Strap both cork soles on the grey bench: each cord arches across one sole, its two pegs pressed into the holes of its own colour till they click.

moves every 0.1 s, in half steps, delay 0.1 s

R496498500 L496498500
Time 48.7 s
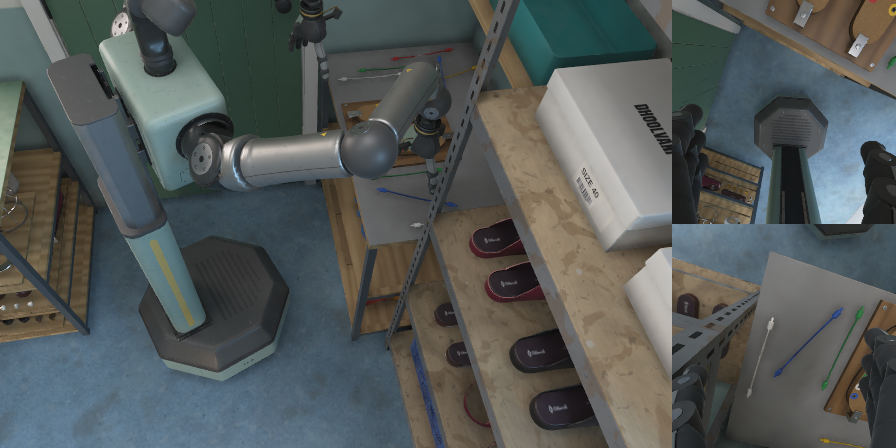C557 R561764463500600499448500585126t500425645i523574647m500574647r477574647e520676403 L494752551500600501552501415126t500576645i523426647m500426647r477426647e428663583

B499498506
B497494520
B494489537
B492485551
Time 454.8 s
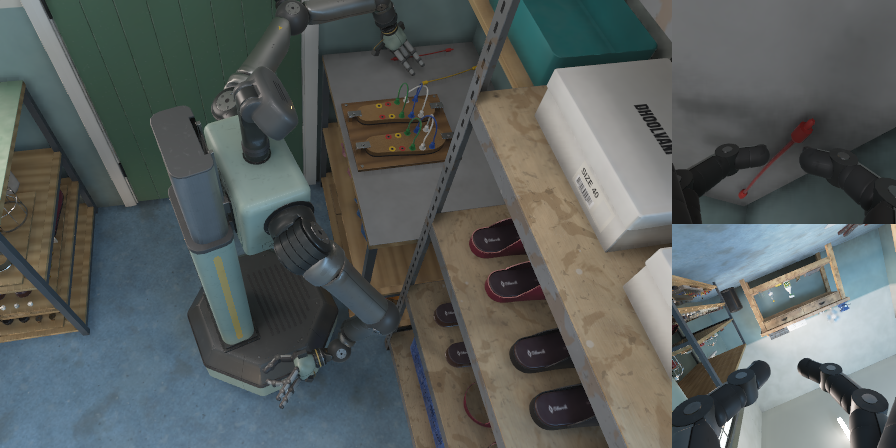C557 R462918377406506467530470409022t500479645i523603629m500519647r477603629e544838394 L571820638535591520440506580022t500521628i523399631m500481631r477399630e478750594

L498502504502500500500
L498502506
L496504508
L498504508500502498500
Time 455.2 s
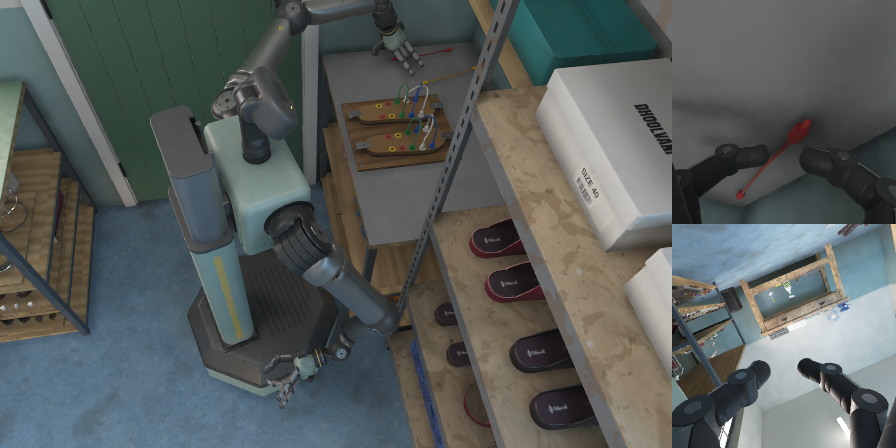C557 R462918377406506467530470409022t500479645i523603629m500519647r477603629e544838394 L571821640535591521440505580022t500521628i523399631m500481631r477399630e478751594

L498504510
L498504508
L498506502502500500500
L498508498
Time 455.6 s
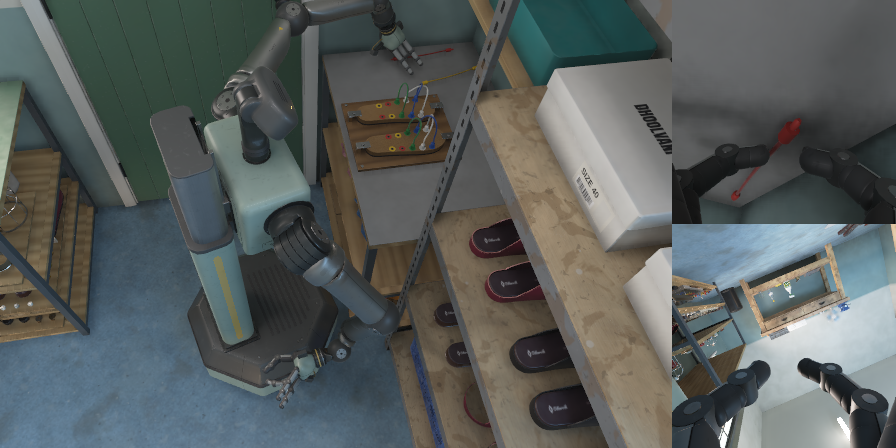C557 R462918377406506467530470409022t500479645i523603629m500519647r477603629e544838394 L571822642536591521440505580022t500521628i523399631m500481631r477399630e478752594

L498510498
L498510500
L498508500
L498508498
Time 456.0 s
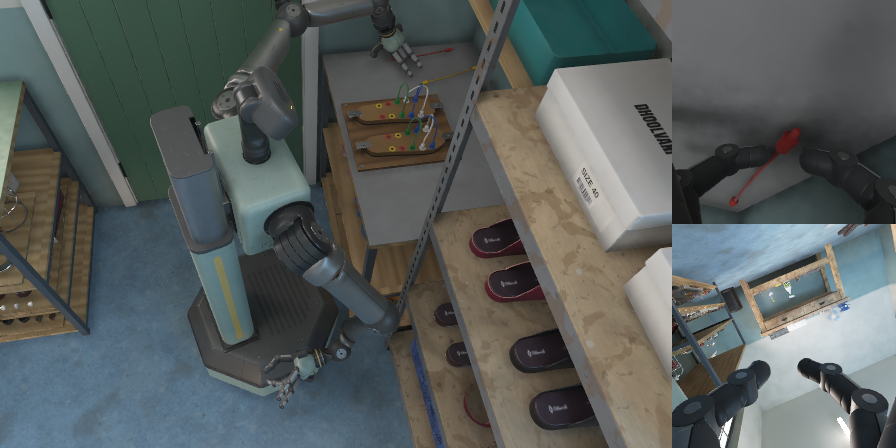C557 R462918377406506467530470409022t500479645i523603629m500519647r477603629e544838394 L571824642536591521441505580022t500521628i523399631m500481631r477399630e478753594

L498508498
L498510498
L498510498
L498498498t500500501
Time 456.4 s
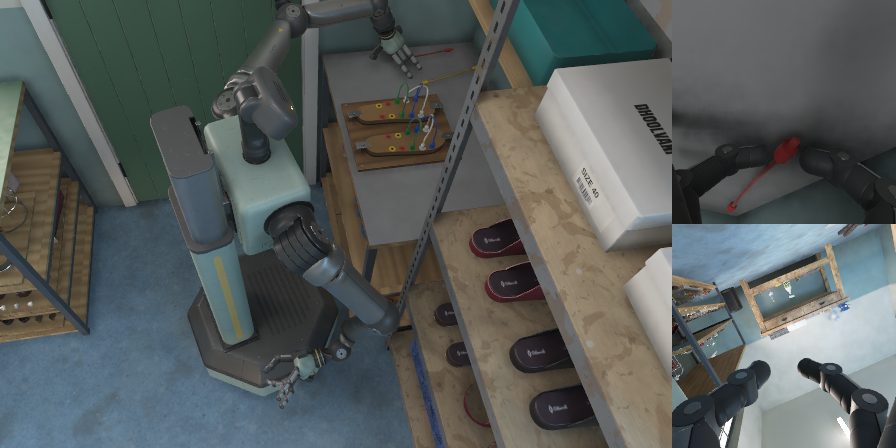C557 R462918377406506467530470409022t500479645i523603629m500519647r477603629e544838394 L571826642536591521441505580022t500521628i523398630m500481631r477399630e478754595

hold
Li500498498
hold
hold
Li500498497
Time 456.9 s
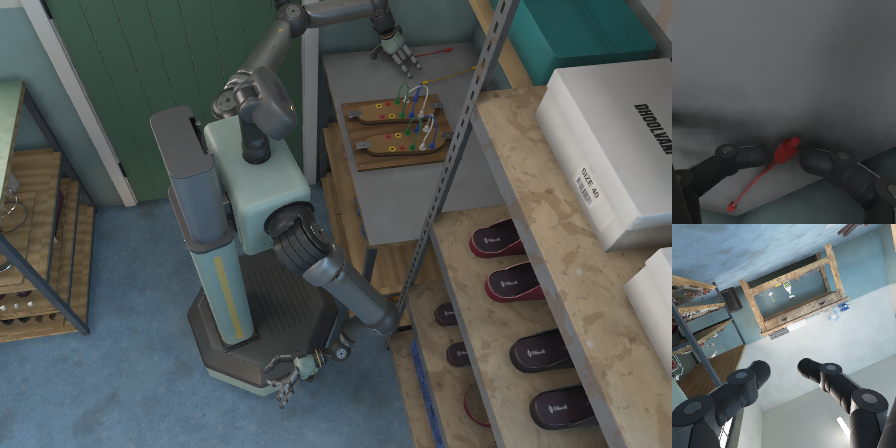C557 R462918377406506467530470409022t500479645i523603629m500519647r477603629e544838394 L571826642536591521441505580022t500521629i523399630m500481631r477399630e478754595

hold
L498500496
Lt500498500i500498498m500502500
L498500496t500495500i500498498m500505500
Li500498498
Lt500496500m500505500
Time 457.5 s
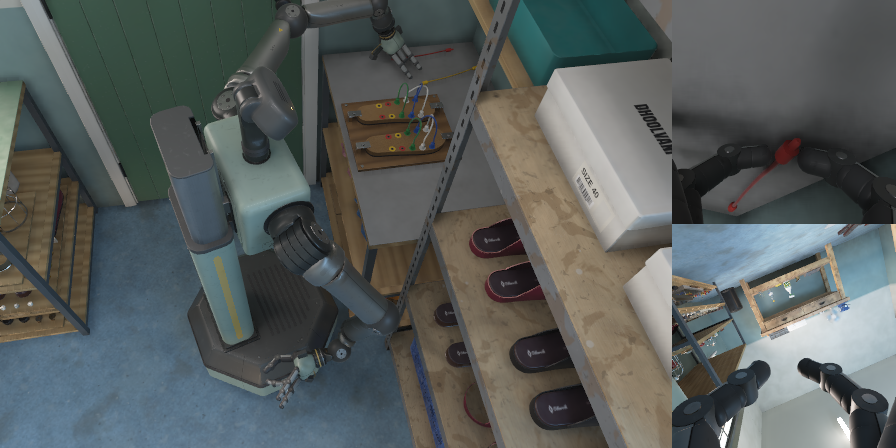C557 R462918377406506467530470409022t500479645i523603629m500519647r477603629e544838394 L571826641536591521440505580015t500518629i523399631m500485631r477399630e478754595

Lt500497500m500505500
Lt500497500m500505500
Lt500501500m500501500
Lt500500499i500499499m500503498r500501500
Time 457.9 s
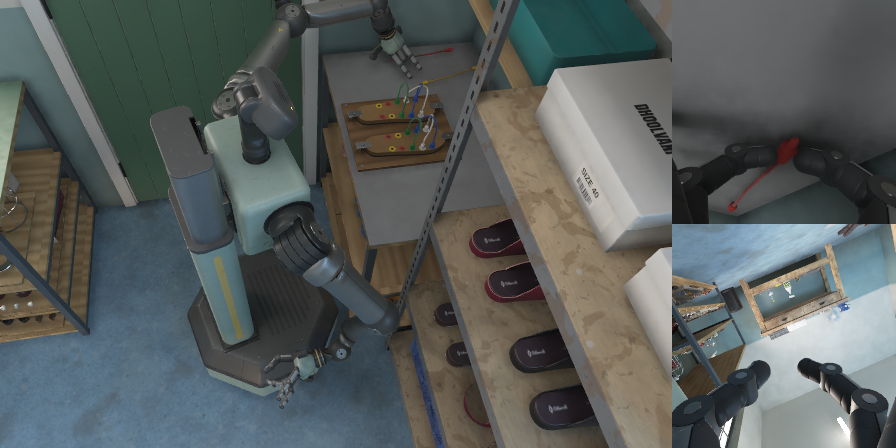C557 R462918377406506467530470409022t500479645i523603629m500519647r477603629e544838394 L571826641536591521440505580010t500516629i523399631m500488631r477399630e478754595

Lt500499498i500503503m500504496r500504503
Lt500497498i500505504m500506497r500506505
L500502498i500507505m500505498r500505504
L498504500i500508506
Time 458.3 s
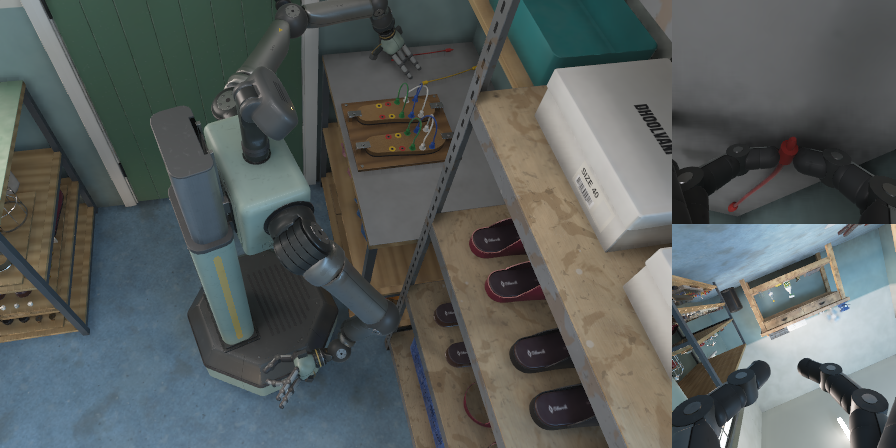C557 R462918377406506467530470409022t500479645i523603629m500519647r477603629e544838394 L571826641536591521441506580008t500516628i523400632m500490629r477406637e478754595

L498504500i500506505r500502501
Lt500497500i500506505
hold
Li500507506
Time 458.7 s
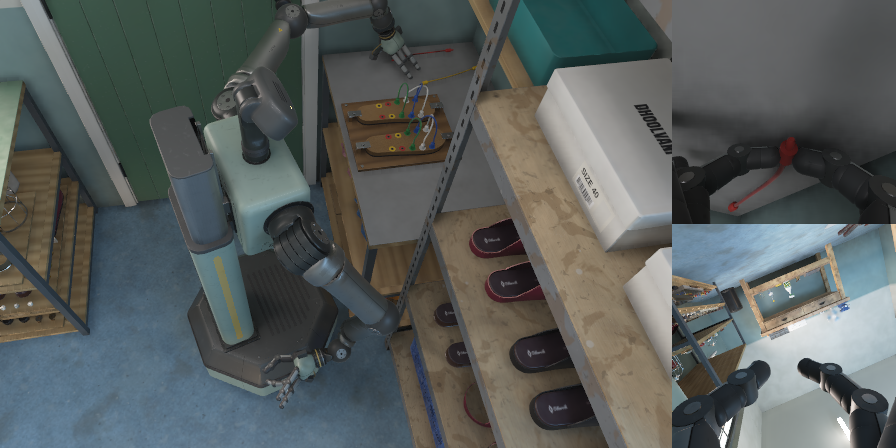C557 R462918377406506467530470409022t500479645i523603629m500519647r477603629e544838394 L571826641536591520441506580008t500515628i523401632m500490630r477412641e478754595

hold
Lt500496498m500506497
L498500500t500492496m500512493r500494496
L494492500t500489494i500507505m500518489r500495497
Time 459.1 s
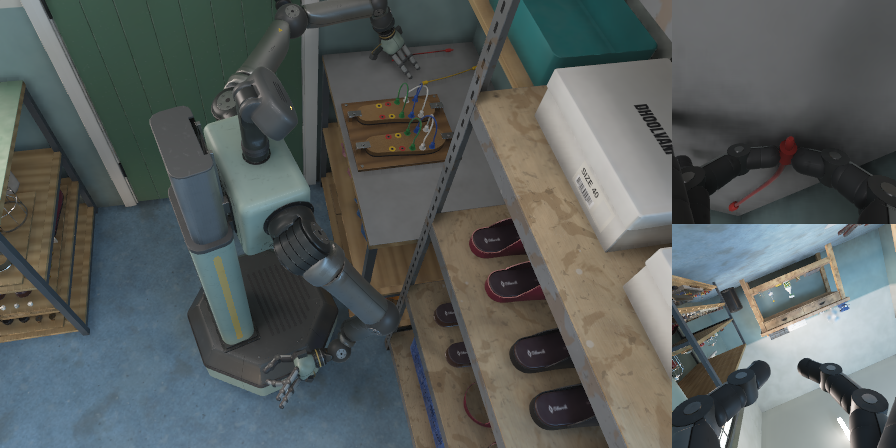C557 R462918377406506467530470409022t500479645i523603629m500519647r477603629e544838394 L571826641536591520441506580007t500514628i523402634m500490630r477413641e478754595

L482486491i500507505m500518488r500497498
L467484481t500488494i500506504m500519488
L455488474t500488493i500503502m500520487r500501501
L451492470r500502501
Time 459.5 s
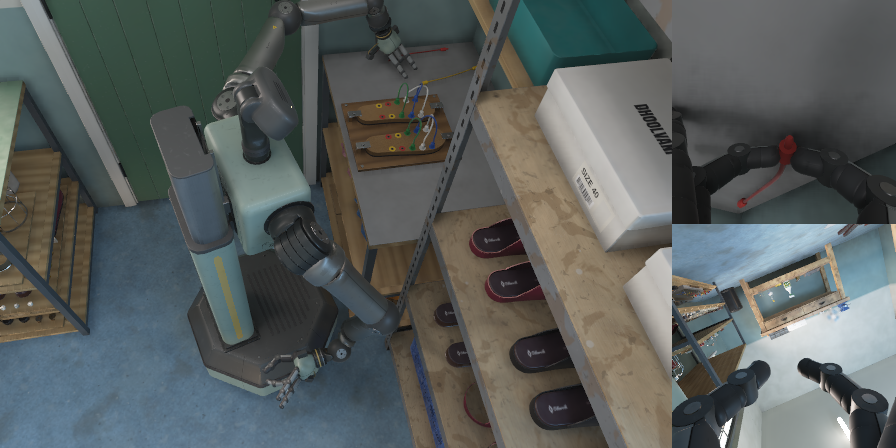C557 R462918377406506467530470409022t500479645i523603629m500519647r477603629e544838394 L565824637536591521440505580007t500514628i523413641m500490631r477410639e469753598

L445496466
L442498461
L440498459
L436498459e438500509
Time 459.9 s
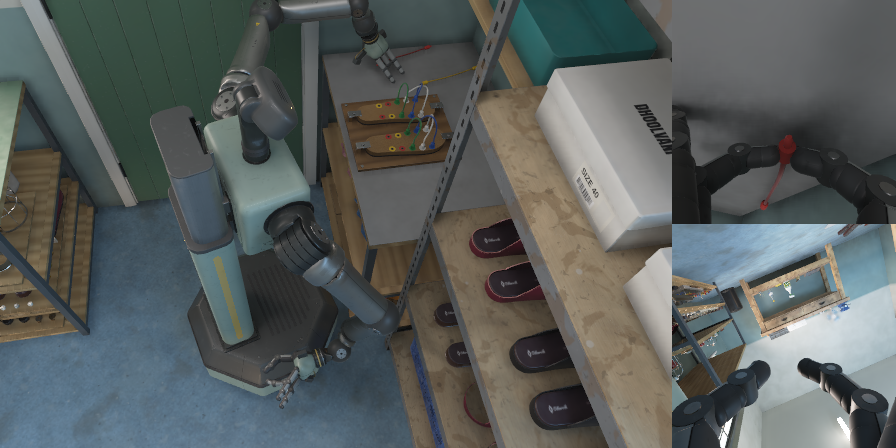C557 R462918377406506467530470409022t500479645i523603629m500519647r477603629e544838394 L553823629536591521440505580007t500514628i523413642m500490631r477416643e454754602

L434498459e438504507
L436498459
L438500461500500502500t500490494i500498499m500517488r500495497
L440498461t500491495m500516489
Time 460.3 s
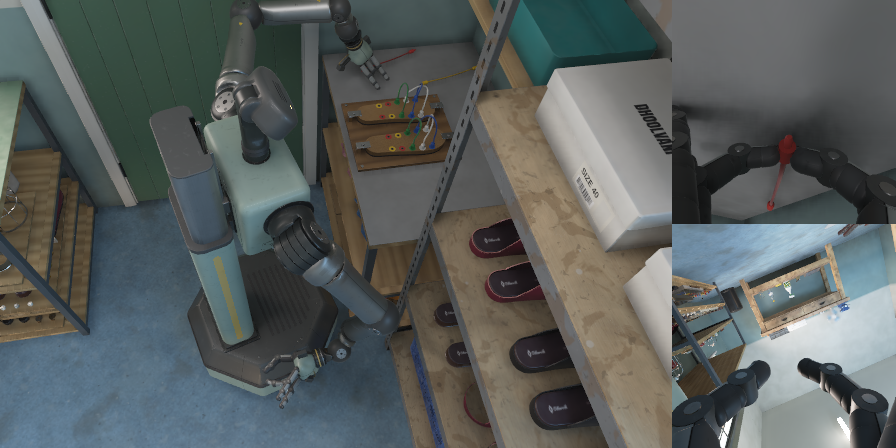C557 R462918377406506467530470409022t500479645i523603629m500519647r477603629e544838394 L539823621536591521440505580007t500514628i523413642m500490631r477416643e440757603

L446498464t500490494m500518488
L451500468t500491495m500516489
L457504472t500494497m500512493
L465510476t500492496m500514491
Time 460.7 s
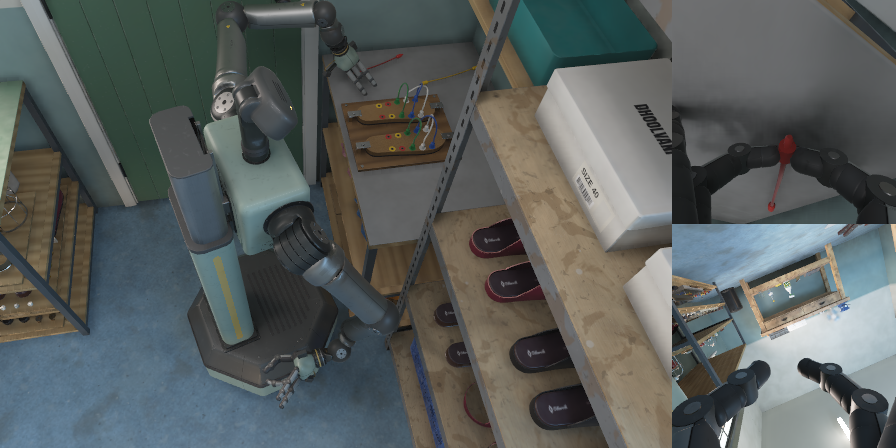C557 R462918377406506467530470409022t500479645i523603629m500519647r477603629e544838394 L528824614536591521440505580007t500514629i523411640m500490631r477412641e430760603

L481512487t500491495m500516489
L492512496t500493496i500501501m500512492
L498510498t500498499m500504498
Lt500501500m500499500
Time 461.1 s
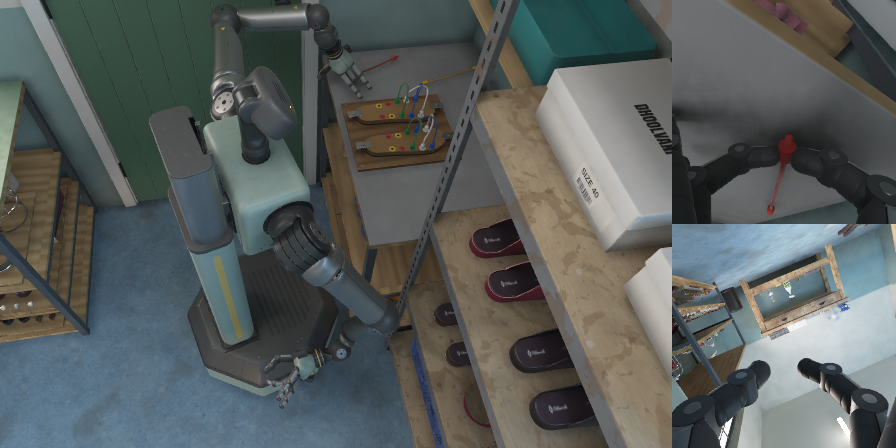C557 R462918377406506467530470409022t500479645i523603629m500519647r477603629e544838394 L526825612537591520440507580007t500514629i523408638m500490631r477412641e428762603

L498508498
Lt500502500i500502502m500499500
Lt500502500m500498500
Lt500504500i500503502m500496500
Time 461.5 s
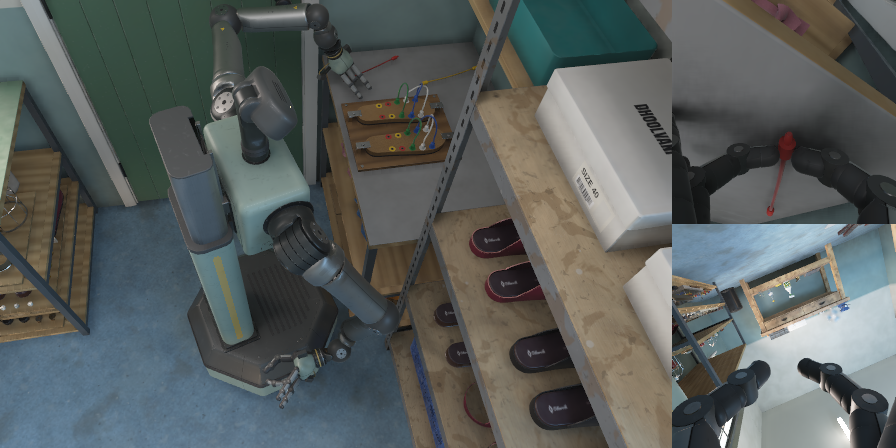C557 R462918377406506467530470409022t500479645i523603629m500519647r477603629e544838394 L526825612537591519440507580009t500515629i523407637m500489631r477412641e427762603

Lt500507500i500499499m500492500r500495496
Lt500505500i500497498r500494496
Lt500503500i500497497r500489491
Li500496496
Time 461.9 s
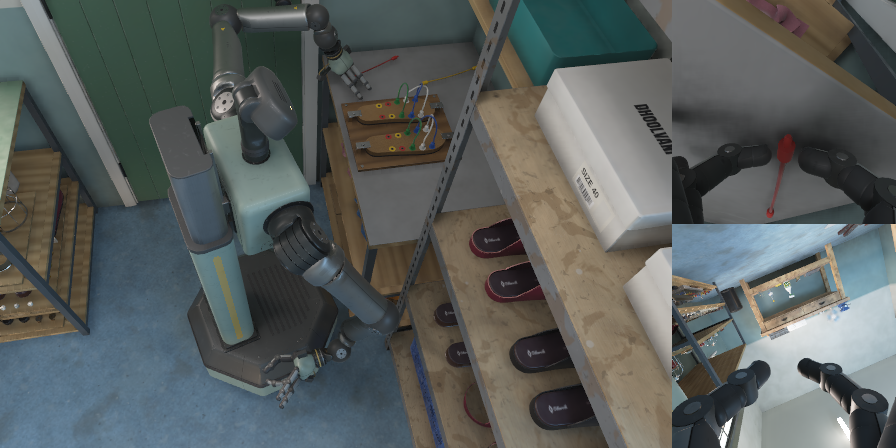C557 R462918377406506467530470409022t500479645i523603629m500519647r477603629e544838394 L526826612536591519440507580021t500521629i523403634m500481631r477408638e427762603

Li500496496r500493494
L500498498i500493493m500500499r500494495
L500486498i500495496r500496497
L500470498i500495496
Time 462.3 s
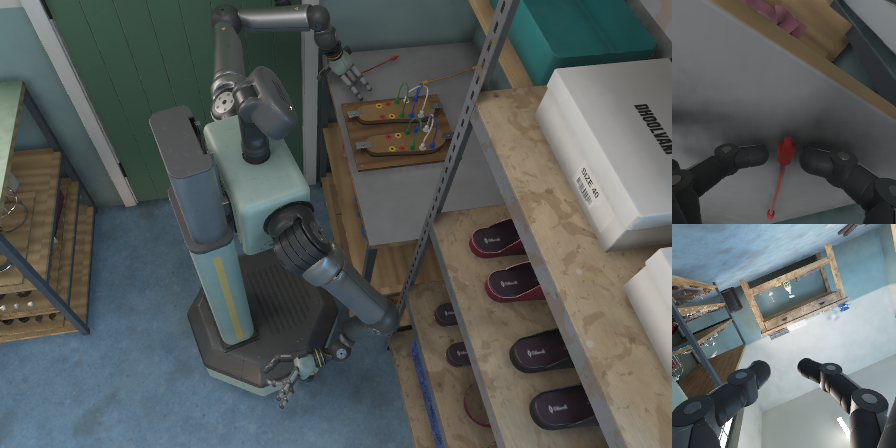C557 R462918377406506467530470409022t500479645i523603629m500519647r477603629e544838394 L526826612536591520440506580022t500521629i523398629m500481631r477405636e428762603

L500452498i500499500r500496497
L500442498i500502502r500496496
L498462498r500496496
hold
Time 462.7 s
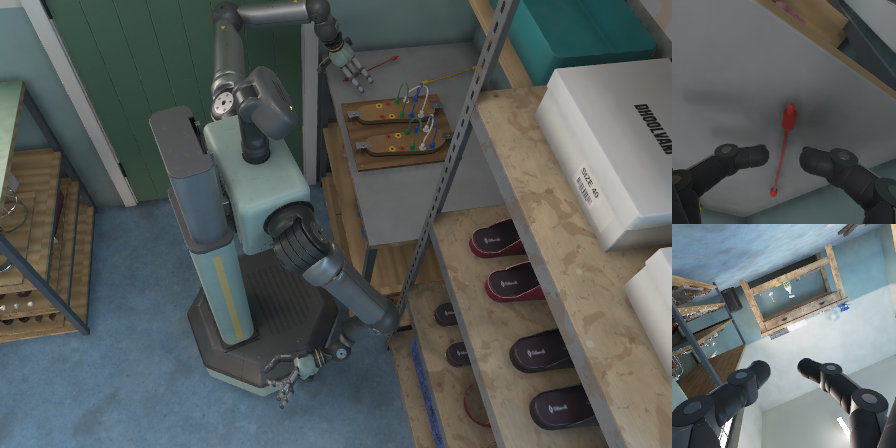C557 R462918377406506467530470409022t500479645i523603629m500519647r477603629e544838394 L526816612536591521441505580022t500521629i523396628m500481630r477402633e429760603

L500498500
hold
hold
R500492500e500492500 L498490498r500496497e500486498
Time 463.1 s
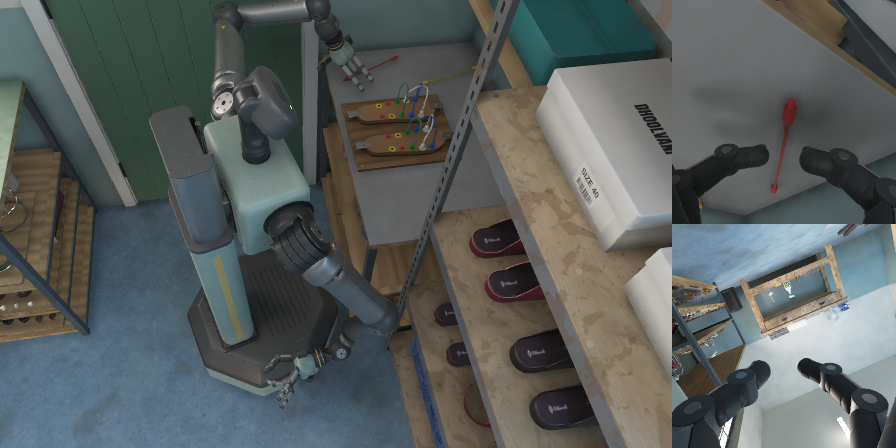C557 R462918377406506467530470409022t500479645i523603629m500519647r477603629e544838394 L526816612536591521441505580022t500521629i523398629m500481630r477403634e429759603

R500480500e500480500 L498478498e500474498
R500470498e500468502 L500466498e500464500
R498460498e502460500 L498458498r500496496e502460500
R498450500e506452494 L498446498e504456500
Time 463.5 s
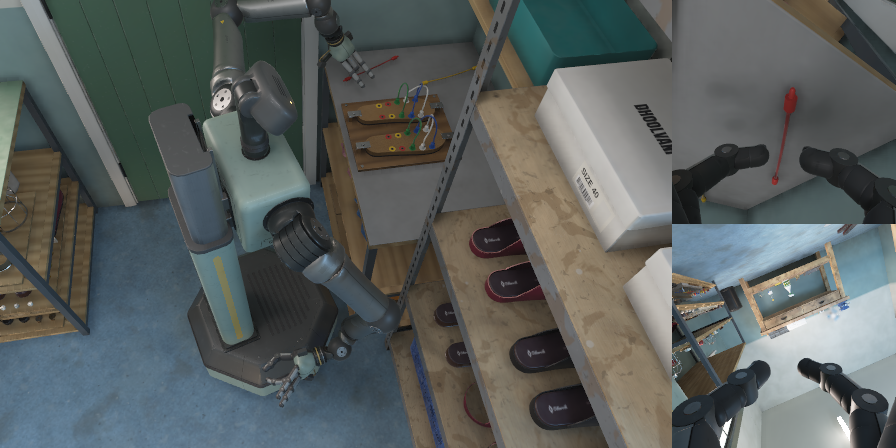C557 R462913377406506467530470409022t500479645i523603629m500519647r477603629e544834394 L526810612536591521441505580022t500521629i523398629m500481630r477401632e429754603

R500450500e506452492 L498448498r500496497e504456500
R500456498e502458496 L500454498e502458500
R500460498e500460500 L500458498e502460500
R500464498e498462504 L498462498e502460500
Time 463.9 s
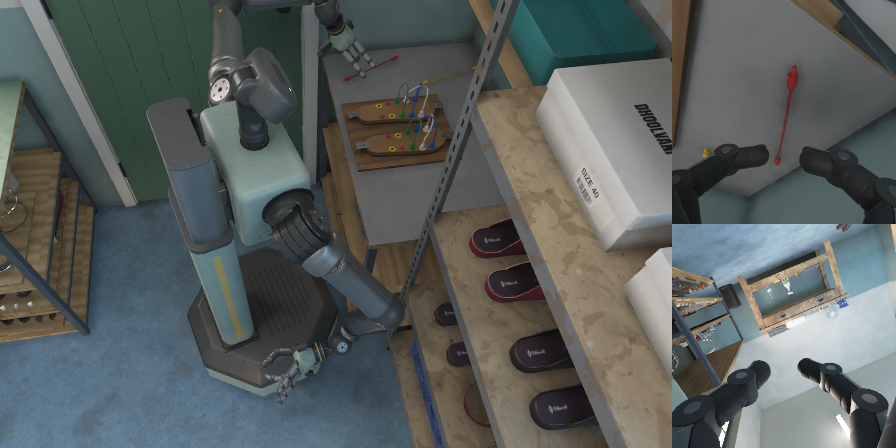C557 R462901377406507467530470409022t500479645i523603629m500519647r477603629e545822392 L526799612536591521441505580022t500521629i523398629m500481630r477398629e429743603

R500462500e498462504 L498460498e502460500
R498460500e500460502 L498458498e502458500
R498458498e500460500 L498458498e502460500
R500460498e500460502 L500458498e502460500
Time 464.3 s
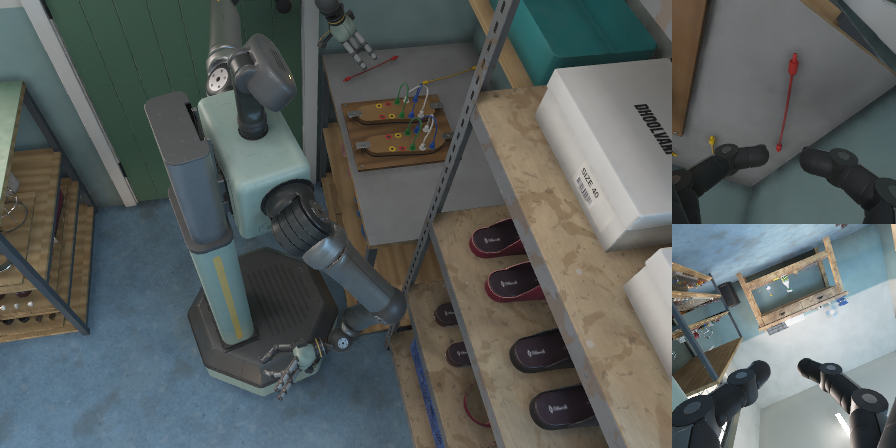C557 R462892377406506467530470409022t500479645i523603629m500519647r477603629e545813392 L526790612536591521441505580022t500521629i523398629m500481630r477397629e429734603

R500458498e500458502 L500456498e502458500
R500460500e500460504 L498456498e502458500
R500460500e500460502 L498458498e502458500
R500462500e498462502 L498460498e502460500
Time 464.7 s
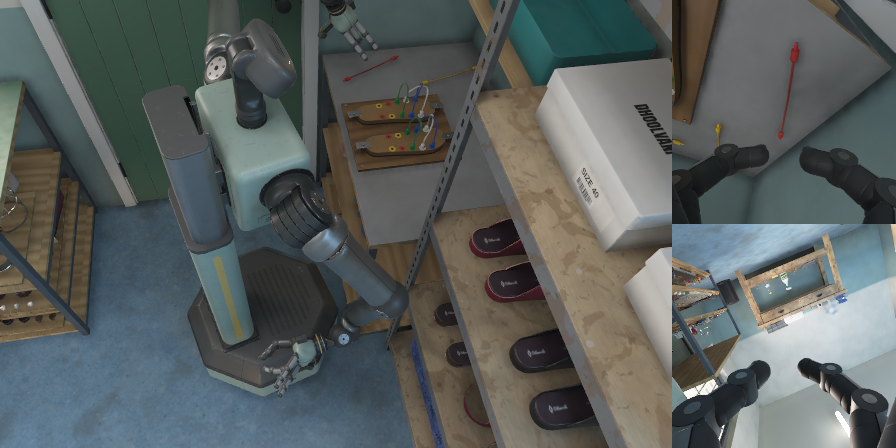C557 R463883377406506467530470409022t500479645i523603629m500519647r477603629e545804392 L526781612536591521440505580022t500521629i523398629m500481630r477397629e429725603

R498464498e496464506 L500462498e502460500
R498476498e491472512 L498472498e500464500
R498486498e494484510 L498484498e500478500
hold
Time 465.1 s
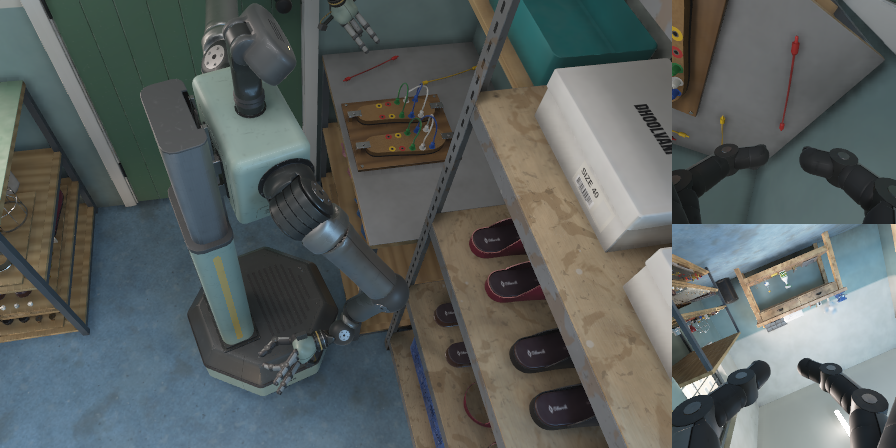C557 R462878377406507467530470409022t500479645i523603629m500519647r477603629e544798394 L526776612536591521441505580022t500521629i523398629m500481630r477397629e429718603

hold
hold
hold
L498498498502502500500
R500500500 L498500496504514504500
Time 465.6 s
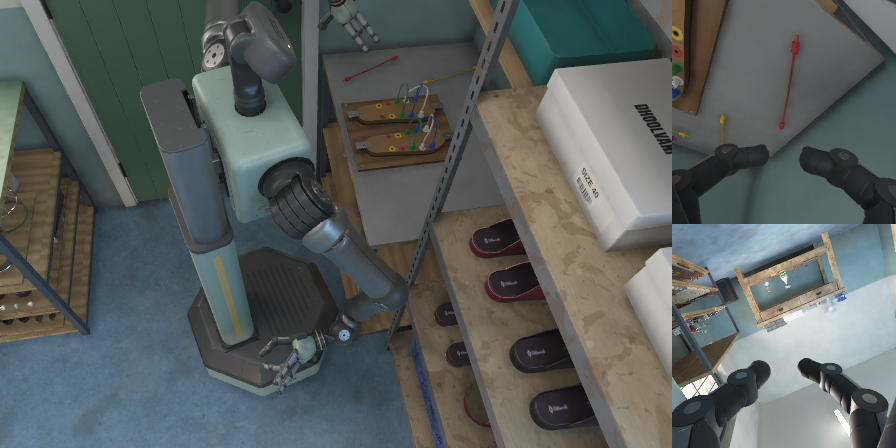C557 R462878377406506467530470409022t500479645i523603629m500519647r477603629e544798394 L526776612536591521441505580022t500521629i523398629m500481630r477397629e429718603

L500504494506530510500
L500510494507548518500e520480499
L500516492511562522500e524470497
L500518494511570524500e528468497
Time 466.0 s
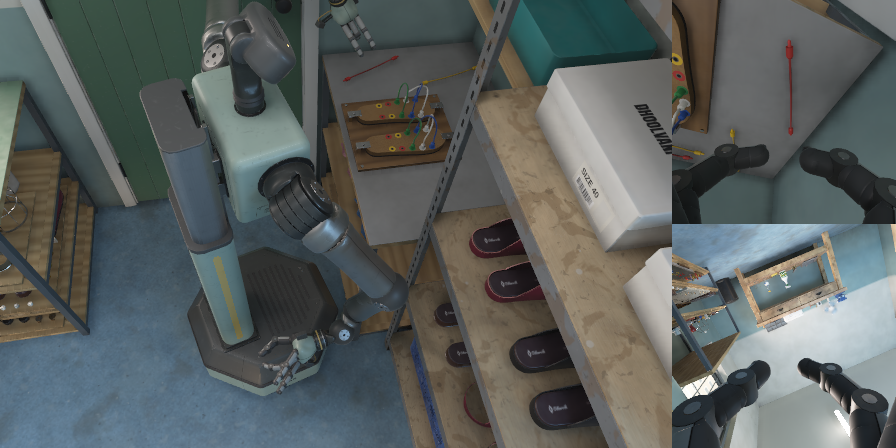C557 R462878377406506467530470409022t500479645i523603629m500519647r477603629e544798394 L526778612531594516465496593022t500521629i523398629m500481630r477397629e432715602

L498522496509572524500e536474498
L500524496507574524500
L500526496505572522500
L500528496503574520500
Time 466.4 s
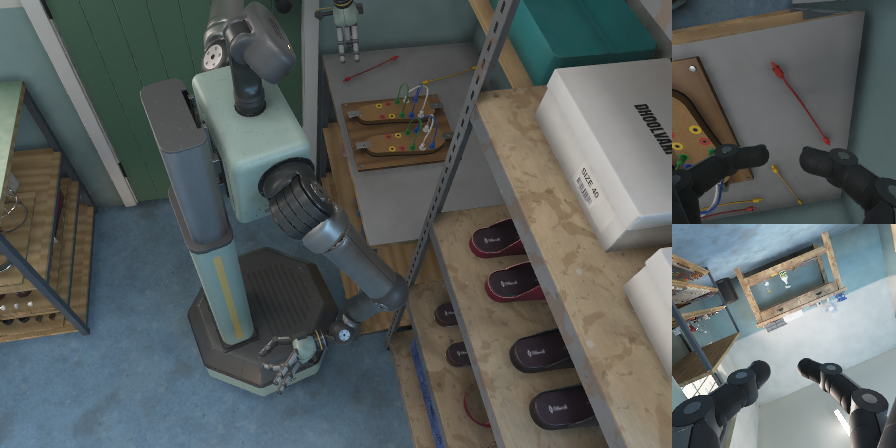C557 R462878377406506467530470409022t500479645i523603629m500519647r477603629e544798394 L526783611520598508520488597022t500521629i523398629m500481630r477397629e440710602

L500528496503574520500
L500530498499574520500e554482492
L502530498497576518500e556482490
L502530496495574516500e556488490
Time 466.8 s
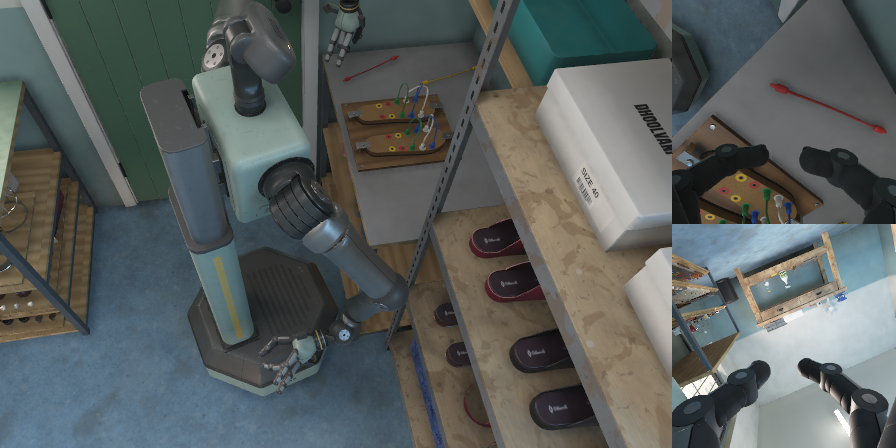C557 R462878377406506467530470409022t500479645i523603629m500519647r477603629e544798394 L525791611506600500570496571022t500521629i523398629m500481630r477397629e451707601

L502532496493574516500
L502534498489576514500
L502534498487576511500
L502534498485574511500
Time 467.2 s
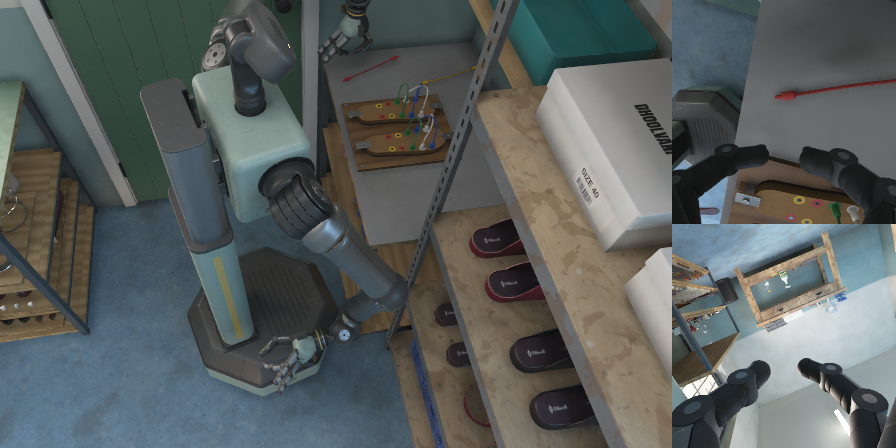C557 R463878377406506467530470409022t500479645i523603629m500519647r477603629e544798394 L526798611493600494597509522022t500521629i523398629m500481630r477397629e464707598

L502534498484574511500
L502532498482574509500e573506473
L502534500480574507500e573508469
L502534502478572507500
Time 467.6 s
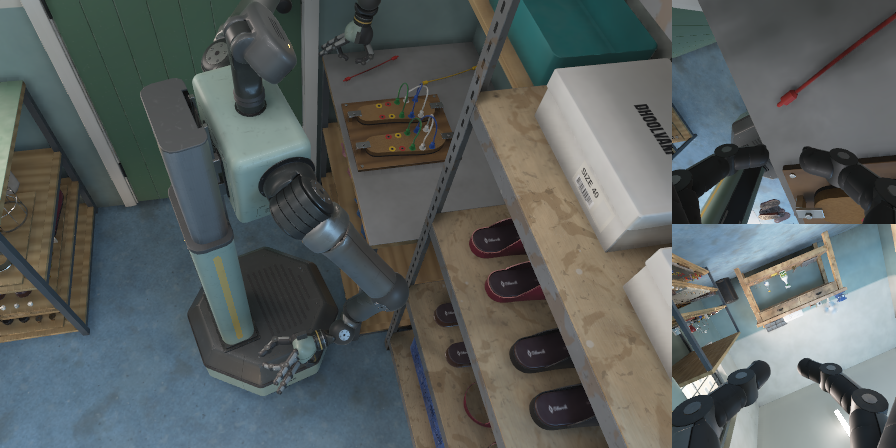C557 R463878377406506467530470409022t500479645i523603629m500519647r477603629e544798394 L526806611479597488592516466022t500521629i523398629m500481630r477397629e479708593

L500536502478568507500
L498540502478556505500
L496542504480544505500
L496538504486528505500
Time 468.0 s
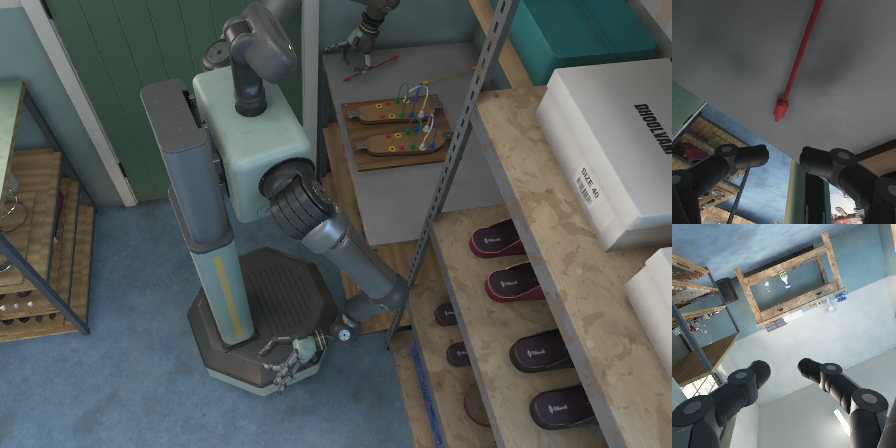C557 R463878377406506467530470409022t500479645i523603629m500519647r477603629e544798394 L526814612467593484566511426022t500521629i523398629m500481630r477397629e493716586

L496530502492516506500
L496516500496508504500
hold
hold
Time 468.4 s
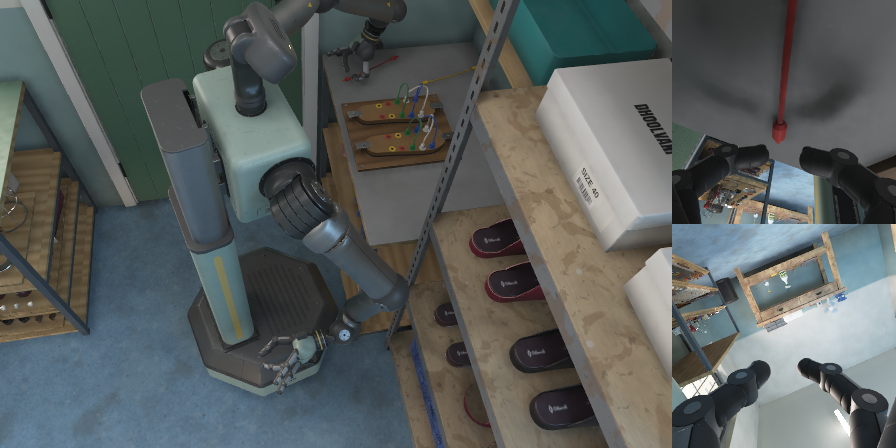C557 R463878377406506467530470409022t500479645i523603629m500519647r477603629e544798394 L526820612461591483557508418022t500521629i523398629m500481630r477397629e499724583

hold
L496500500
L494504502502500498500
L492506504
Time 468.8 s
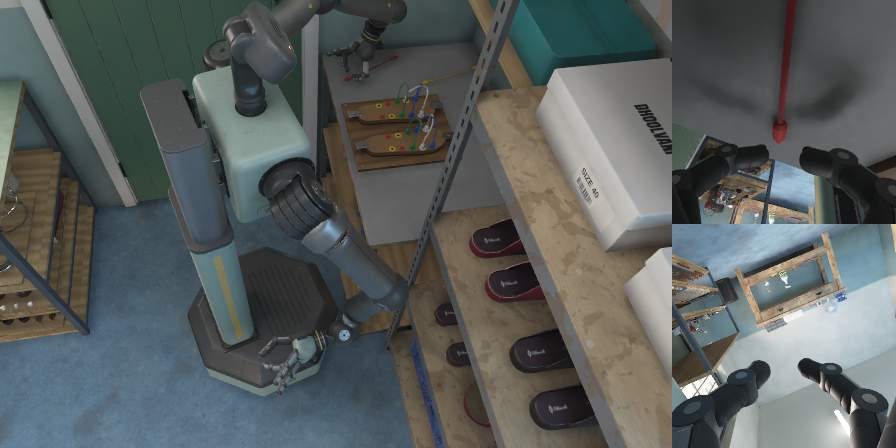C557 R462878377406506467530470409022t500479645i523603629m500519647r477603629e544798394 L525820613462591483557509418022t500521629i523398629m500481630r477397629e498724584

L490504504
L490506502
L494508500500502500500
L496508498
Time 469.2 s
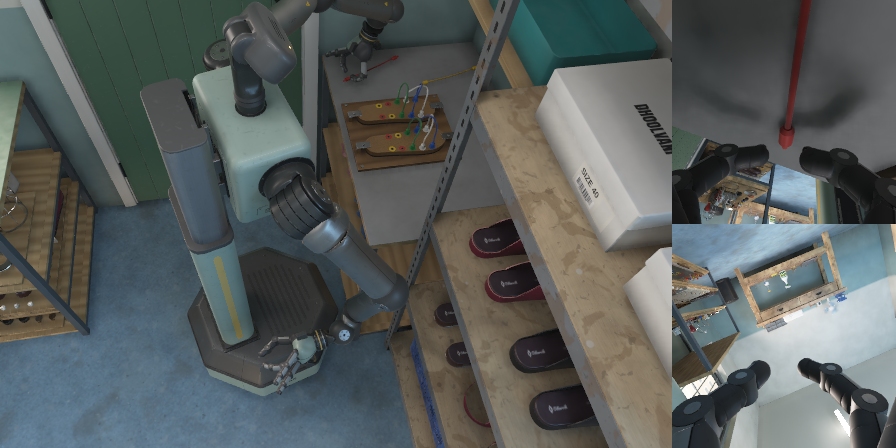C557 R462878377406506467530470409022t500479645i523603629m500519647r477603629e544798394 L524822613462591483557509418022t500521629i523398629m500481630r477397629e497724585

L498508498
L498510498
L498510498
L498510498
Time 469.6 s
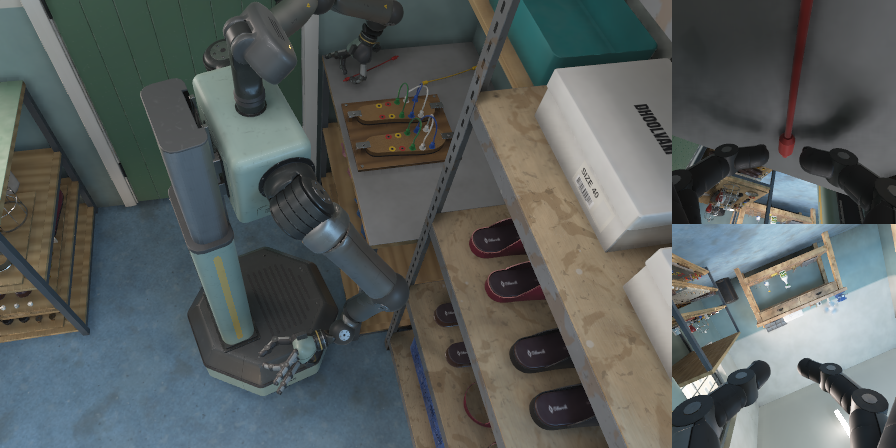C557 R463878377406506467530470409022t500479645i523603629m500519647r477603629e544798394 L524824613462591484556509418022t500521629i523398629m500481630r477397629e497726585

L498510498
L498510498
L498508500
L498496500t500500501
